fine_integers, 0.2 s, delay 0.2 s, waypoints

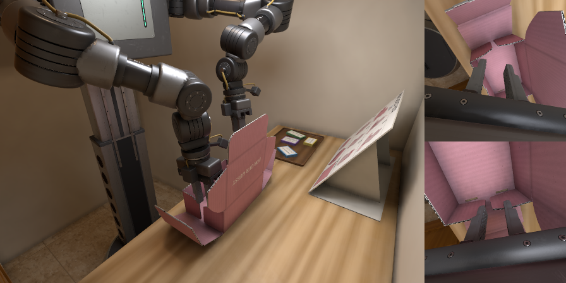R 528 -55 82, 14 1 -99, 98 12 14, 29. L 468 160 168, 22 -6 -97, 88 -42 22, 30. Base. Camera 887 -366 488, -65 62 -45, 70 71 -3
52821,-5482,8196,20175,22727,1626,2876,46787,15999,16783,25014,15907,2341,3014,0,0,0

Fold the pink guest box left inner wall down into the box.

52774,-5526,6805,20266,22853,1468,3064,46757,24484,16783,29647,6986,4050,1735,-8,-1,4
